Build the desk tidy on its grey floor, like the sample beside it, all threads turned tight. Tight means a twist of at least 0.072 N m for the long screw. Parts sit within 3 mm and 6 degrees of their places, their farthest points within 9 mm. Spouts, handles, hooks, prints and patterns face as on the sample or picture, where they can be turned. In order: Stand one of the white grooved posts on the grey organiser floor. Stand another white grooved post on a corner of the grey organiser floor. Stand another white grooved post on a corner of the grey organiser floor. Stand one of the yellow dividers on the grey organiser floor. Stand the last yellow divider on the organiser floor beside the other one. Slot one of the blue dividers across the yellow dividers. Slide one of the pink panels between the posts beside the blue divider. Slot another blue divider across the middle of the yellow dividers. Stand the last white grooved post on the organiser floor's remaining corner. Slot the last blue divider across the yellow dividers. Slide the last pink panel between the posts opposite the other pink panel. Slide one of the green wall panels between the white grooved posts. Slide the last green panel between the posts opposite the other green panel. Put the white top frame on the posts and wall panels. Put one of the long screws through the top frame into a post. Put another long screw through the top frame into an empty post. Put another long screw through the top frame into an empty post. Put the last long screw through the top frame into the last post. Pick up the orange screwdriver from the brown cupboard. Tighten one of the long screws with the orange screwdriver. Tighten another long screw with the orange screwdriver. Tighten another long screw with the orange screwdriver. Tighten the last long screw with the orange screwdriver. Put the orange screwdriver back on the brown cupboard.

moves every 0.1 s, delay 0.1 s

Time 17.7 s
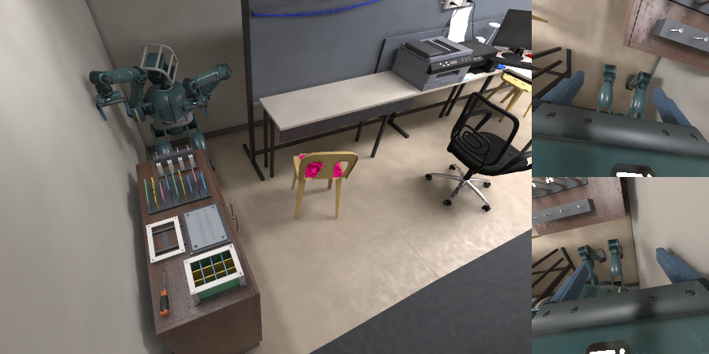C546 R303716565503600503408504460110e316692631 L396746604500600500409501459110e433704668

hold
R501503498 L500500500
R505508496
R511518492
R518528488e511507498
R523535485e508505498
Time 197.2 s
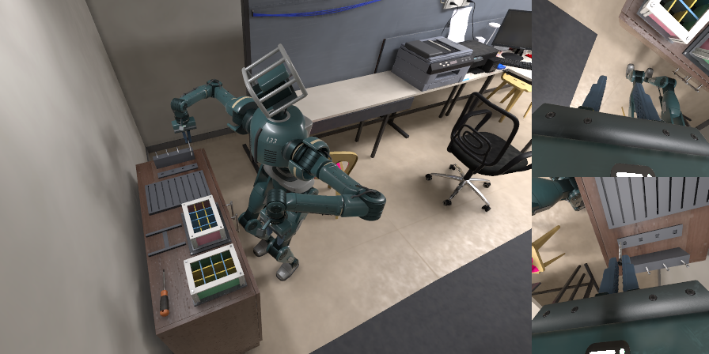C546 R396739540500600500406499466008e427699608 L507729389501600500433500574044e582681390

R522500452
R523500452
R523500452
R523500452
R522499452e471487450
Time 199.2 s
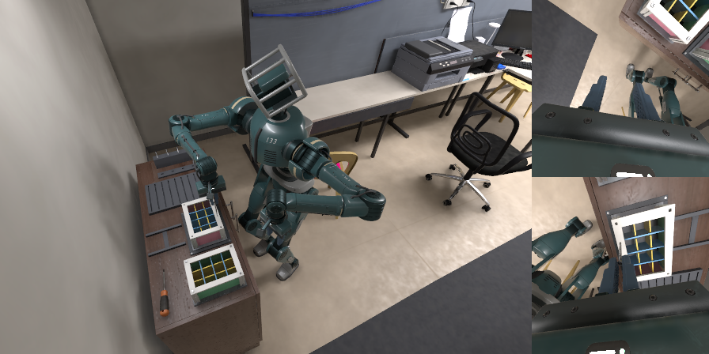C546 R443739435501600499406500466008e405686502 L507729389501600500433500575044e582682390

R508515481
R502514494
R499509500
hold
hold
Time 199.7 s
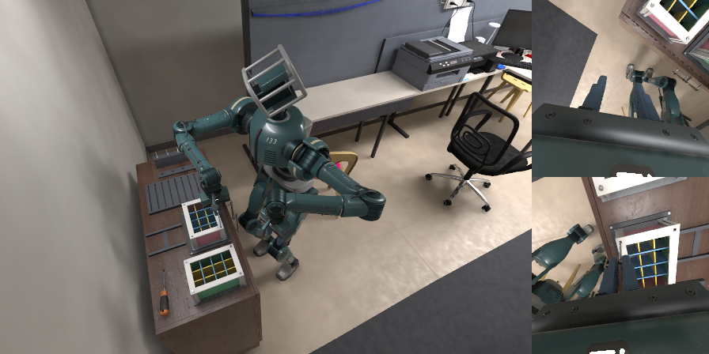C546 R446745428500600499406500466008e410688494 L507729389501600500433500575044e582682390

hold
hold
hold
R499500500
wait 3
R500501501
R500502501
R500504501
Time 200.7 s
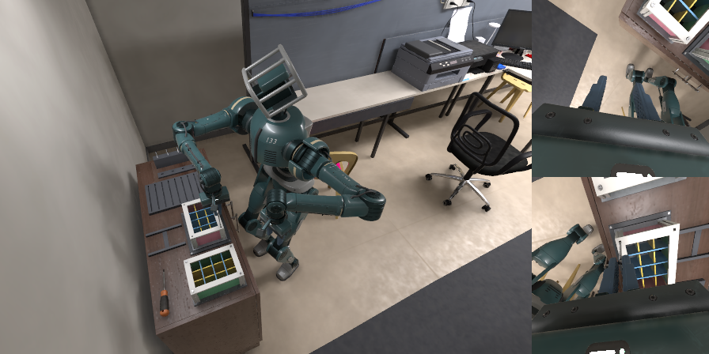C546 R445745428500600499406500466008e410688494 L507729389501600500433500575044e582682390

R500506501
R500506500
R500500500
hold
hold
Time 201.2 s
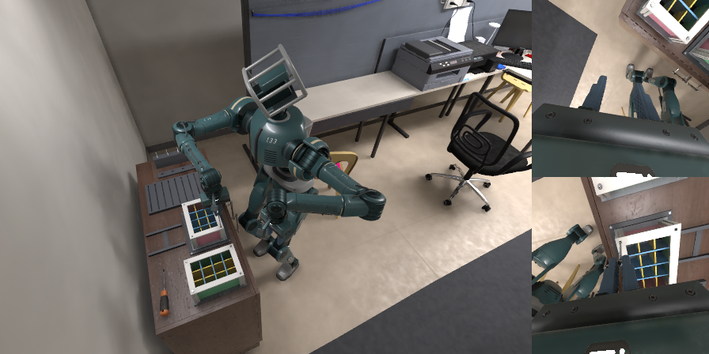C546 R445746429500600498406500466008e410689494 L507729389501600500433500575044e582682390

hold
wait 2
R500498500
R500496500
R500496500
hold
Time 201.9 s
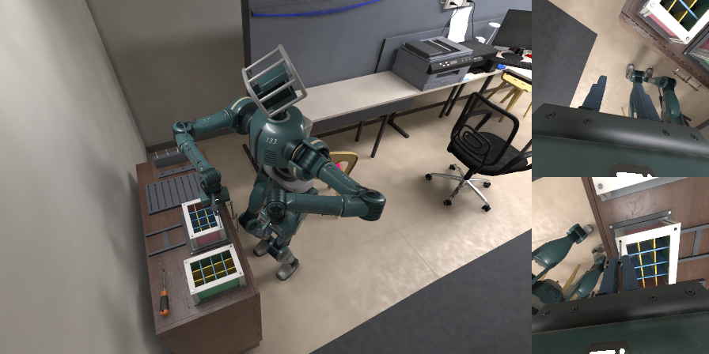C546 R445746429500600499406500466008e410689494 L507729389501600500433500575044e582682390

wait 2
R500501500
R499503500499500500500
R499505500
R500506500
R501506500
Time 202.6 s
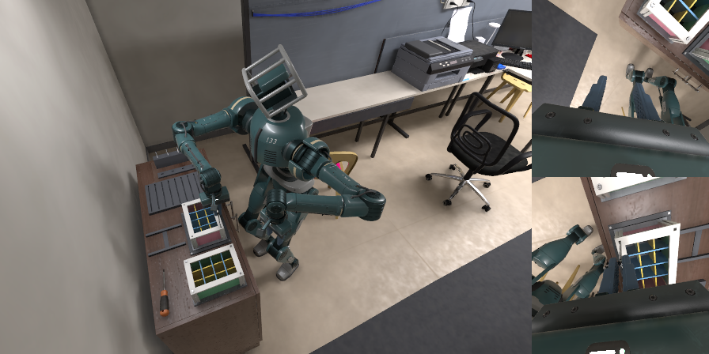C546 R445746429500600498406500466008e409689495 L507729389501600500433500575044e582682390

R500500500
hold
hold
hold
hold
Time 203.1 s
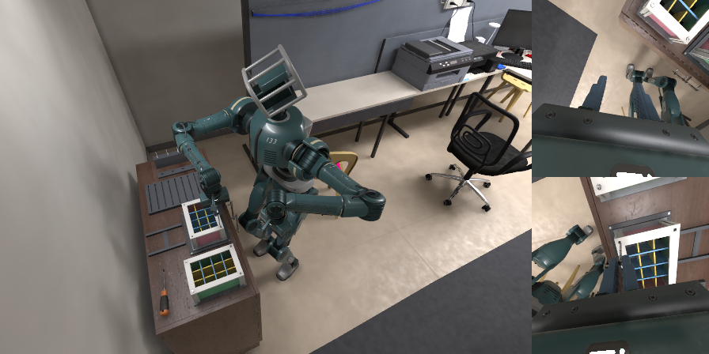C546 R445746429500600498406500466008e409689495 L507730389501600500433500575044e582682390

hold
R501498500
R501496500
R500496500
hold
hold
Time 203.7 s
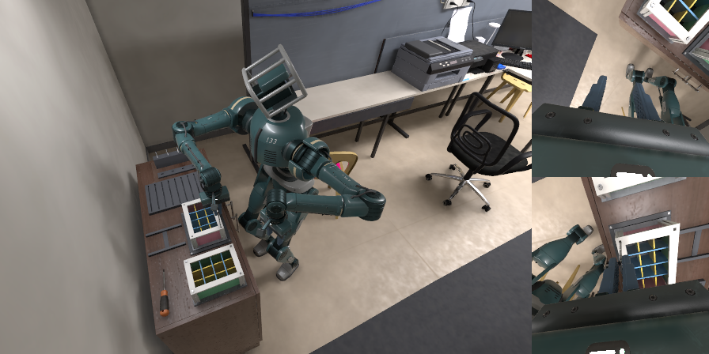C546 R445745429500600498406500466008e409689495 L507729389501600500433500575044e582682390

hold
R500501500
R501503500499500499500
R501505500
R500505500
R500506500
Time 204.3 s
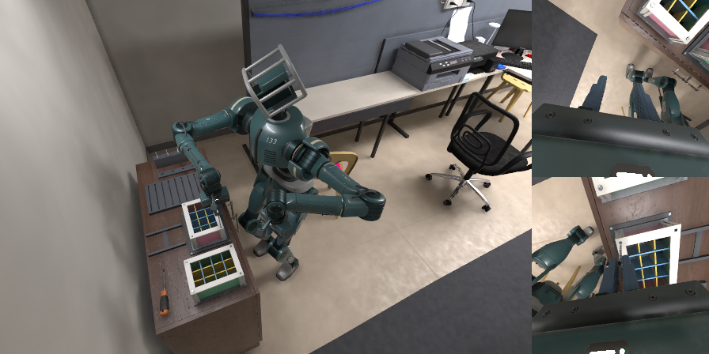C546 R445746429501600497406500466008e409690495 L507729389501600500433500575044e582682390

R501506500
R501506500
R500505500
R500503500
hold
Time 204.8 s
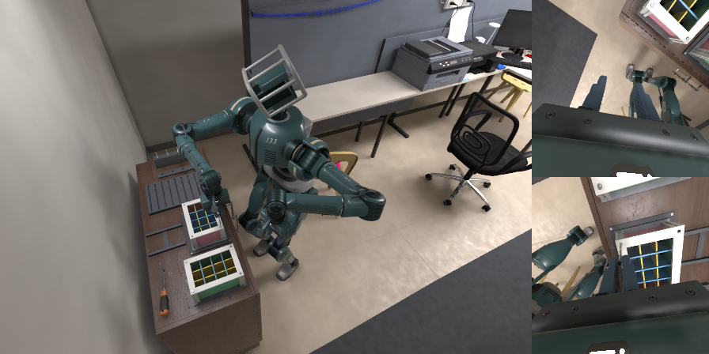C546 R445749429501600497406500466008e409691495 L507729389501600500433500575044e582682390

hold
R500506500
R500512500
R500519500
R500523500
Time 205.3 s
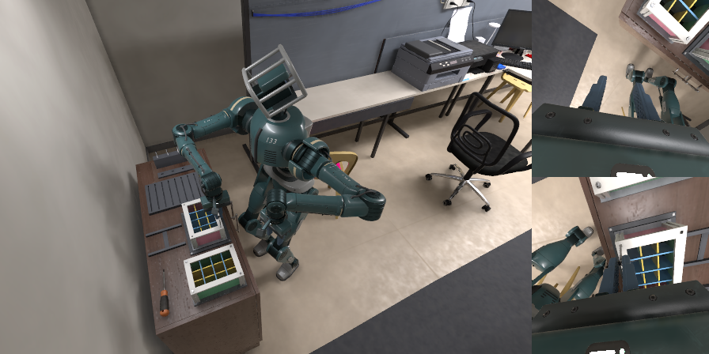C546 R445753429501600497406500466008e409693495 L507729389501600500433500575044e582682390

R500525500
R500524500
R500524500e501509499
R500522500
R500516500
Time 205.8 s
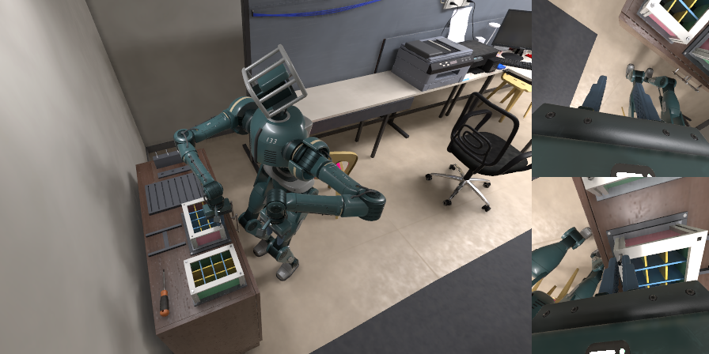C546 R445765429501600497406500466008e409699494 L507729389501600500433500575044e582682390

R500510500
R499505500
hold
hold
hold
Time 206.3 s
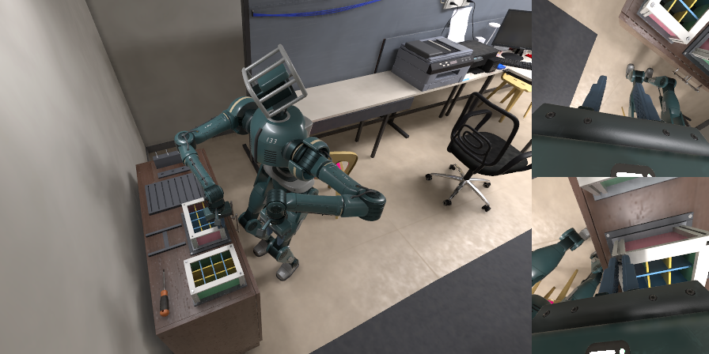C546 R445770429501600497406500466008e409702494 L507729389501600500433500575044e582682390

hold
R500499500500500500510
R500499500500500500508
hold
hold
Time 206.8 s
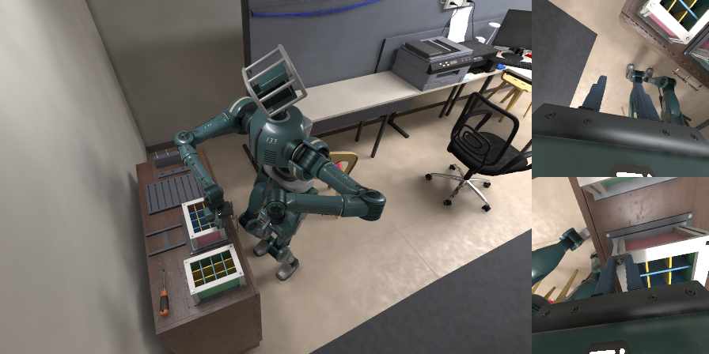C546 R445770429501600497406500466016e409702494 L507729389501600500433500575044e582682390

R500499500
R500493501
R499486503
R492481513
R485481525501500500504
R478487536
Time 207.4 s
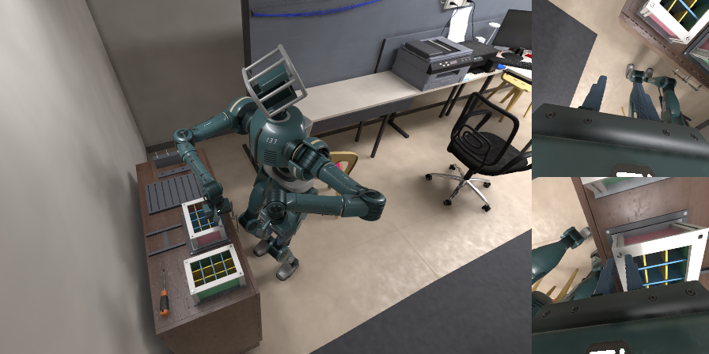C546 R444765431501600497406500466016e407699497 L507730389501600500433500575044e582682390

R474495542e475493543
R472499546e477494547
R472500546e480497549
R473501546e483499553
R473501546e487498554
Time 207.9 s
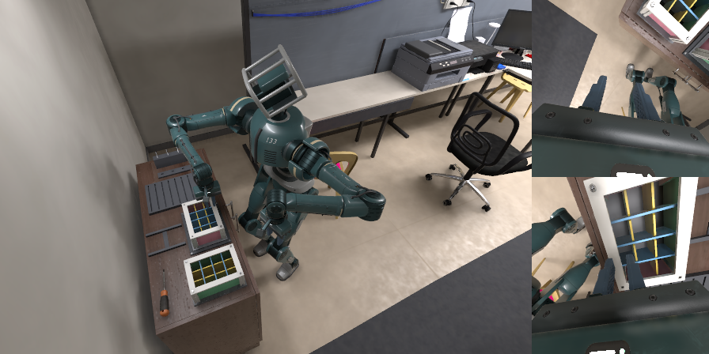C546 R431761454501600497406500466020e396696520 L507729389501600500433500575044e582682391

R472501547e492499554
R472499546
R472500546
R472500546
R472500546
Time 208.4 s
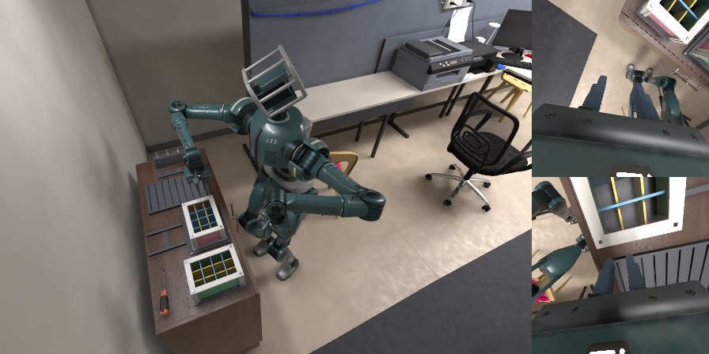C546 R417762479501600497406500466020e392696550 L507729389501600500433500575044e582682391

R473500546
R473500545501500501500e517500551
R472500546e522500549
R472501546e526502547
R472501546e527504543
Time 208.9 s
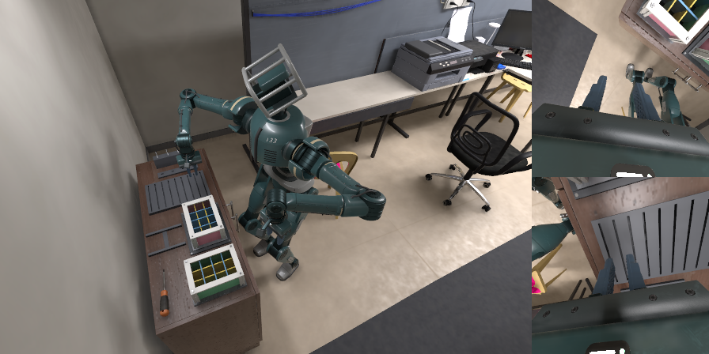C546 R402761505500600498406499465020e401696580 L507729389501600500433500574044e582681390

R472500545
R472499546
R473500546
R472500546
R472500545501500500500
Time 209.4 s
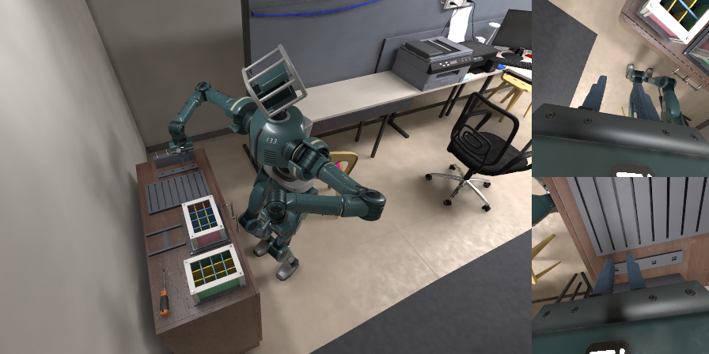C546 R388762531499600499406499466020e417698600 L507729389501600500433500575044e582682391

R472500546e522504516
R473500546e518505513
R473501545
R474504542
R477507537
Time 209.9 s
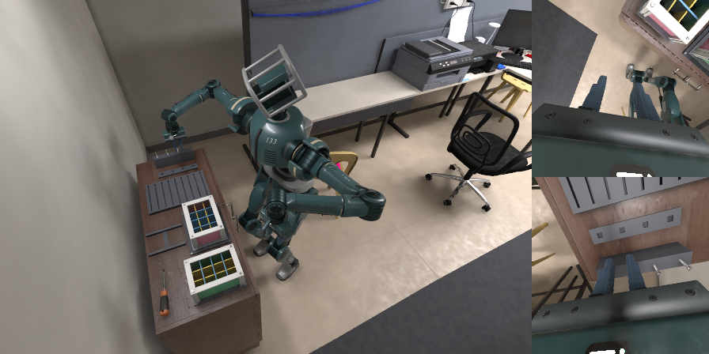C546 R374762557500600499406500466020e427700608 L507729389501600500433500575044e582682390

R485511525
R493513511
R498508503
hold
hold
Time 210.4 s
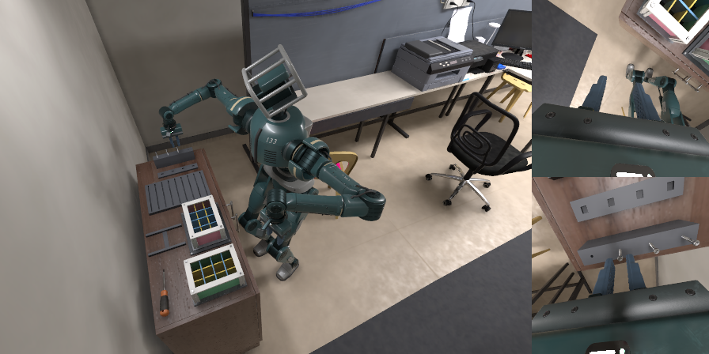C546 R368767569500600500406499466020e429699609 L507729389501600500433500575044e582682390

hold
hold
hold
R501501499
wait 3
R500503500
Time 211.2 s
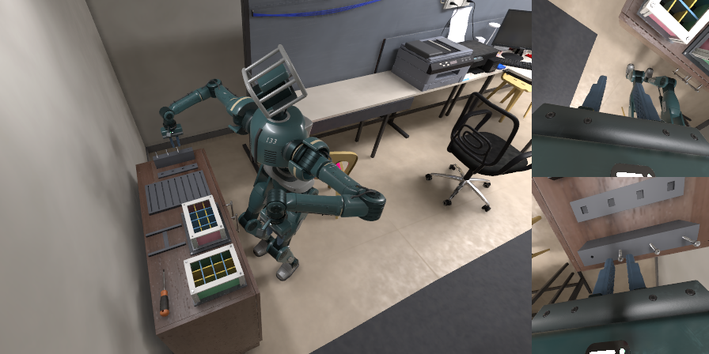C546 R368767568499600500406499466020e429699609 L507729389501600500433500575044e582682390

R500507500
R500509500
R499507500
R500504500
hold
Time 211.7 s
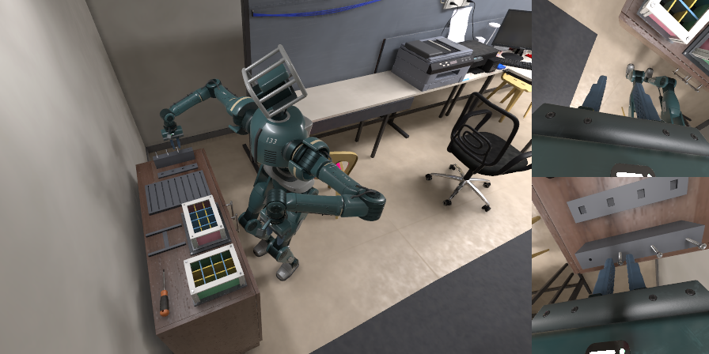C546 R368770568499600500406499466020e428699609 L507729389501600500433500575044e582682390

hold
R500500500501501500480
hold
R500500500500500500500
hold
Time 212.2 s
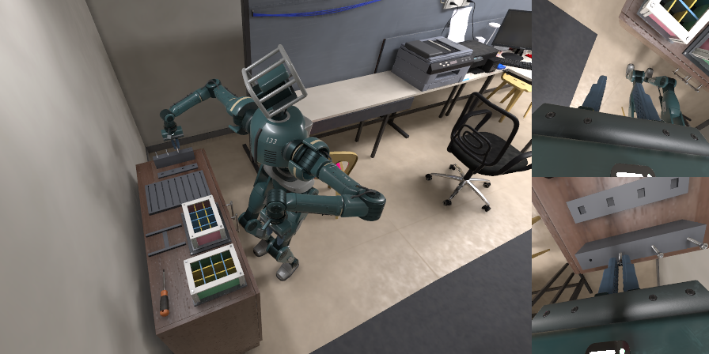C546 R368770568499600501406500466009e428699608 L507729389501600500433500575044e582682390

R500499500
R499493500
R500484500
R500470500e506505503
R500459499e503505502
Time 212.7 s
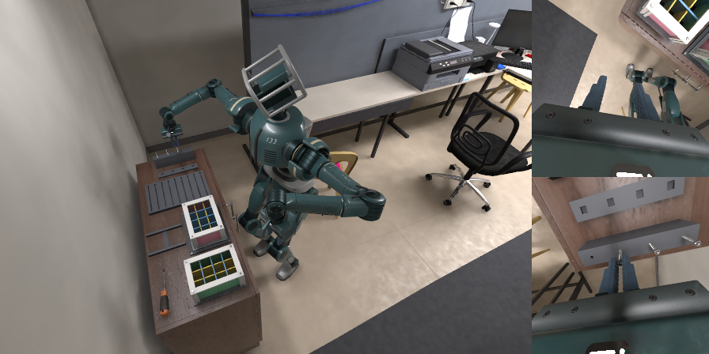C546 R368766568499600500406500466008e429699609 L507729389501600500433500575044e582682390

R501452496
R504452490
R508460476
R513471463
R516483455
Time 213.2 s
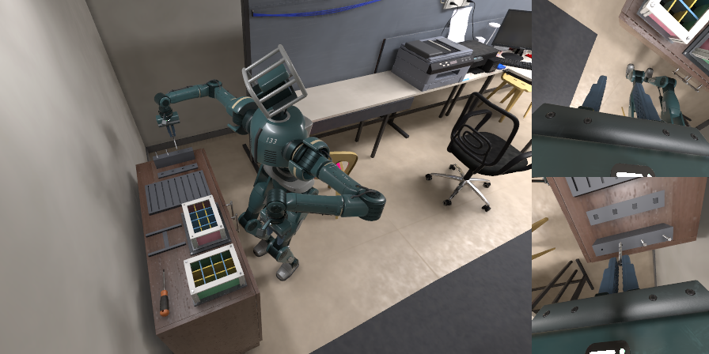C546 R370743561499600500406499466008e427700608 L507729389501600500433500574044e582682390

R517492451
R517497450
R517499450
R517501450
R517501450
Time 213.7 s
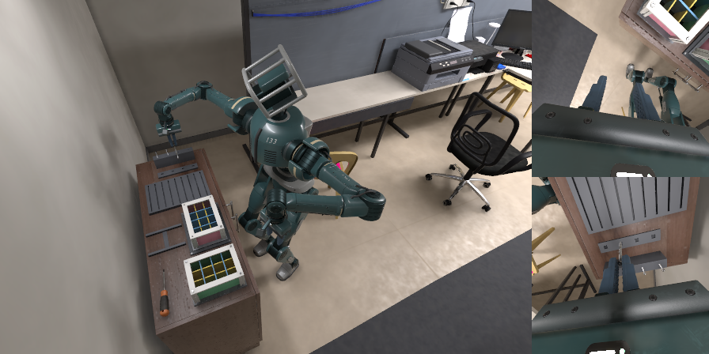C546 R378739534500600500406500466008e416697599 L507729389501600500433500575044e582682390

R517500450
R518500450e476492464
R518500450e477490461
R517499450e479491459
R517500450e481493456
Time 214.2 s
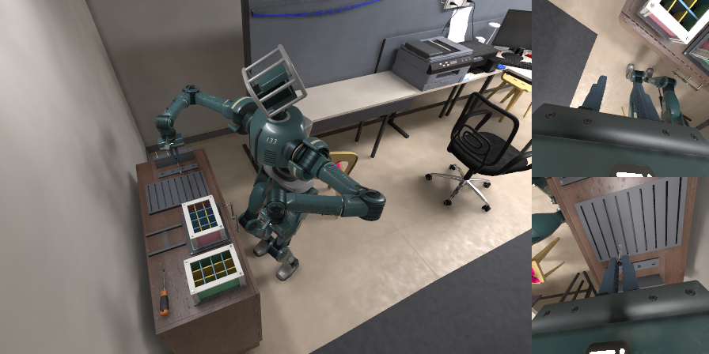C546 R387739506500600500406500466008e402693581 L507729389501600500433500575044e582682390

R517500450e484493454
R517500450
R517500451
R517500450
R517500450
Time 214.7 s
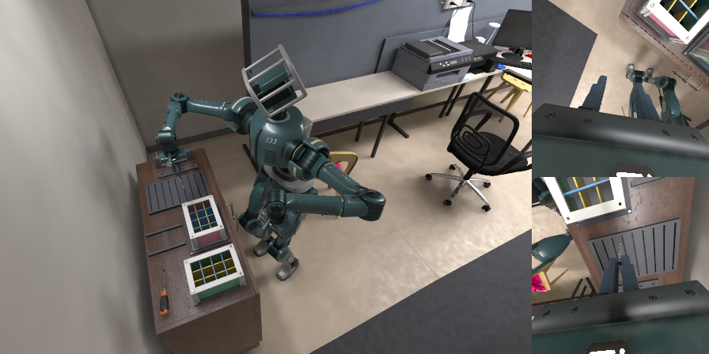C546 R396739478500600500406500466008e393690555 L507729389501600500433500575044e582682390

R517500450e501495450
R517500450e505493450
R517499450
R518500450
R517500451
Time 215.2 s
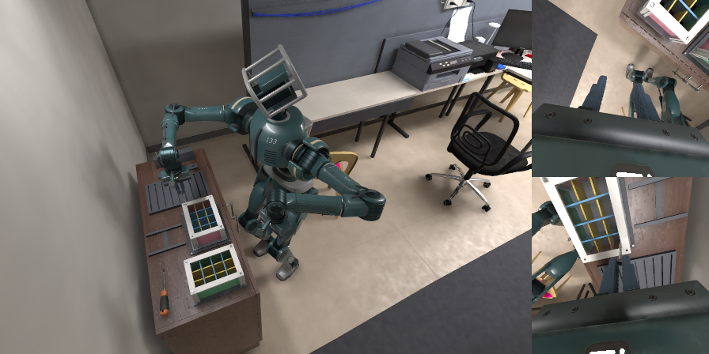C546 R404739451501600500406501466008e394687527 L507729389501600500433500575044e582682390

R517500450
R517500450
R517502452
R514506458e526501462
R511511467
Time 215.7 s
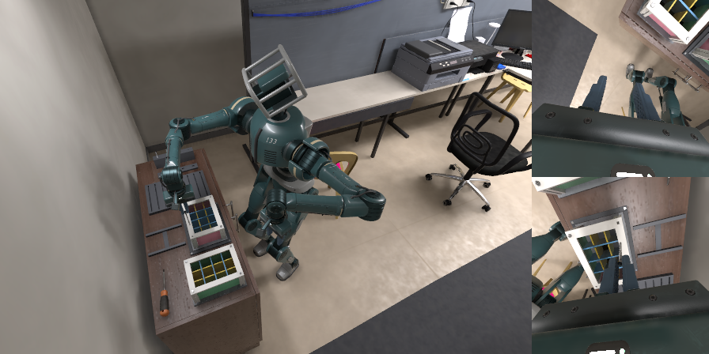C546 R412739427501600500406501466008e405688501 L507729389501600500433500575044e582682390

R506514481
R501515493
R499509500
hold
R500500500
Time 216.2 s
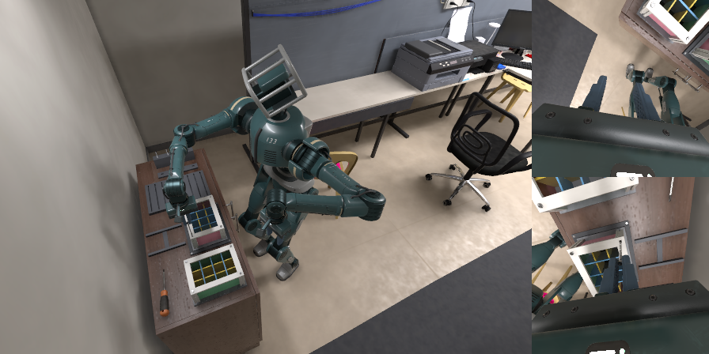C546 R415745418501600499406500466008e411691492 L507729389501600500433500575044e582682390

R500500500500499500500
hold
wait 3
R500501499
R500503499
R500504499
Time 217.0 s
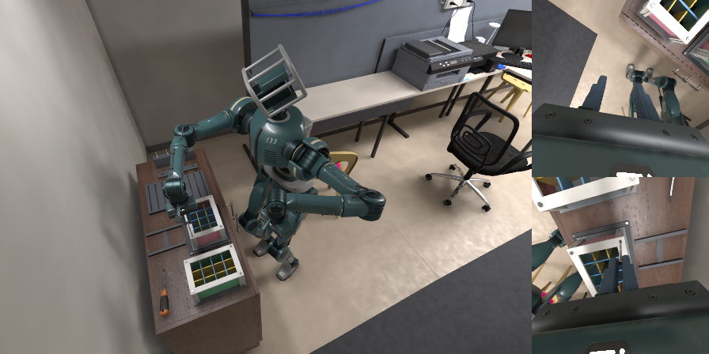C546 R415746418501600499406500465008e411691492 L507729389501600500433500574044e582682390

R500505499
R500506500
R500506500
R500505500
R500505500
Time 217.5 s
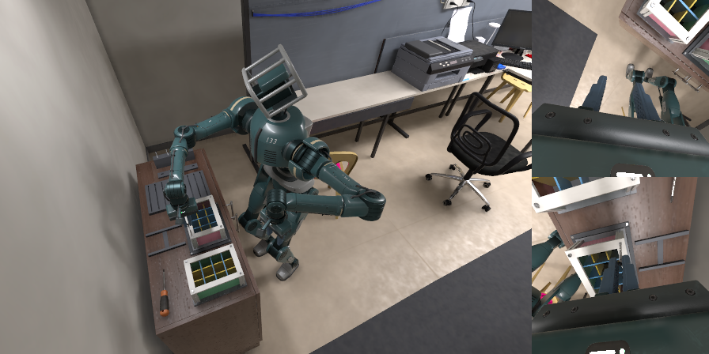C546 R415748417500600499406500465008e411693492 L507729389501600500433500575044e582682390

R500504500
hold
hold
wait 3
R500499501
hold
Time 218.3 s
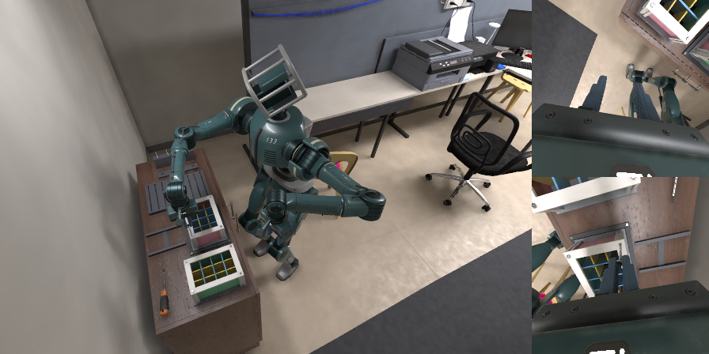C546 R415750417500600499406500465008e411694492 L507729389501600500433500575044e582682390

hold
hold
R500506500
R500512500
R500518500
R500523500
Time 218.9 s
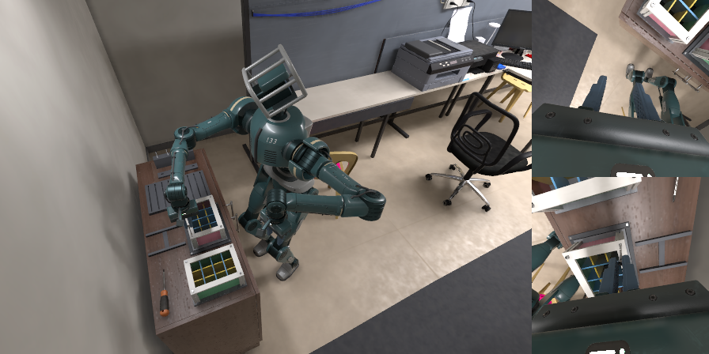C546 R415752417500600499406500465008e411695492 L507729389501600500433500575044e582682390

R500525500
R500525500e501510499
R500524500e502509498
R500523500e502510498
R500517500
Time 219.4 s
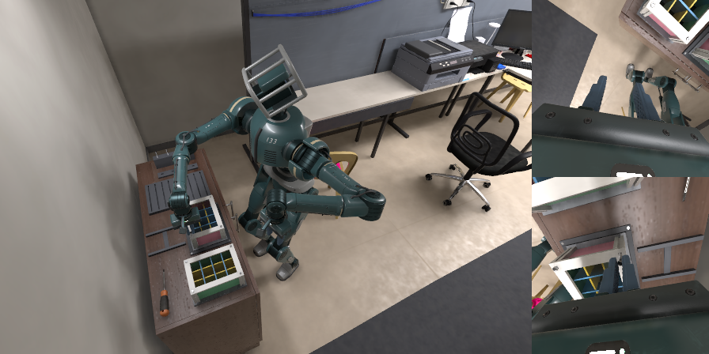C546 R415765417500600500406500465008e412701491 L507729389501600500433500575044e582681390

R500510500
R500504500
hold
hold
R500500500500500500510
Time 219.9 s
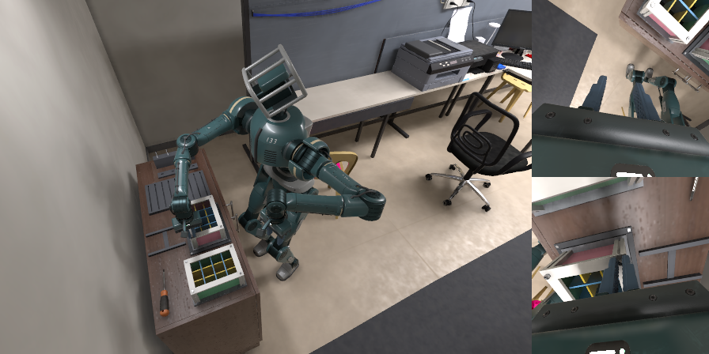C546 R415770418500600500406500465008e412704491 L507729389501600500433500575044e582682390

R500500500500500500508
hold
hold
R500496500
R500489500
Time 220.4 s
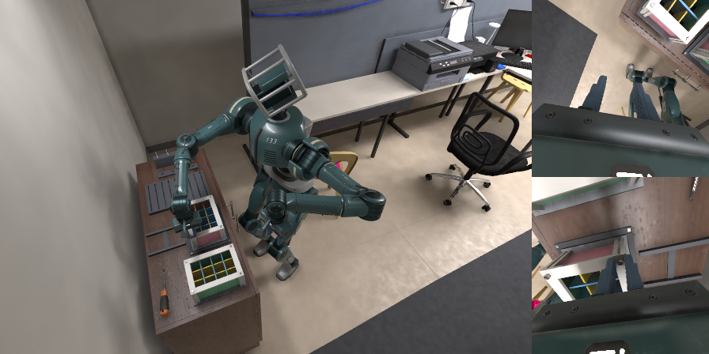C546 R415770418500600500406500465016e412704491 L507729389501600500433500575044e582682390

R497483507
R491481520
R484484533500501500504
R480491542
R478497548500500500500e472493547
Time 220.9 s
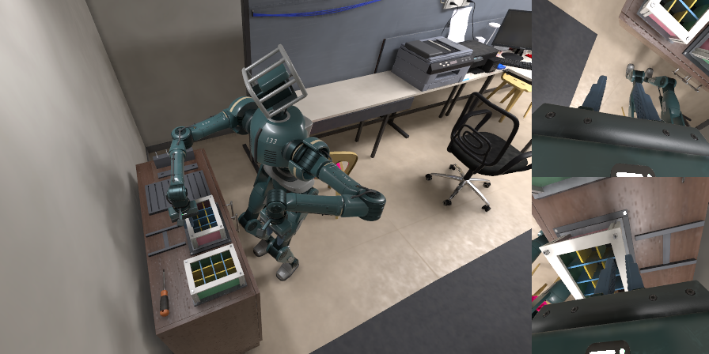C546 R410762428500600499406500466020e406699499 L507729389501600500433500575044e582682390

R478499549e476494548
R478500548e481497548
R478501548e485499549
R477501549e488499549
R478500549e492499550
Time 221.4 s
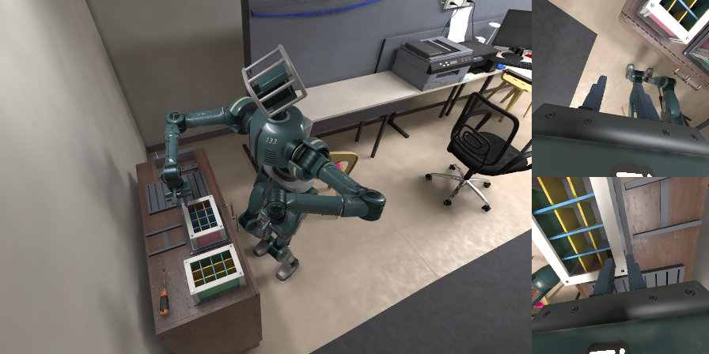C546 R399762454500600498406499466020e394697525 L507729389501600500433500575044e582682391

R478500549e496498548
R478500548e499497547
R478500548
R478500548
R478501549
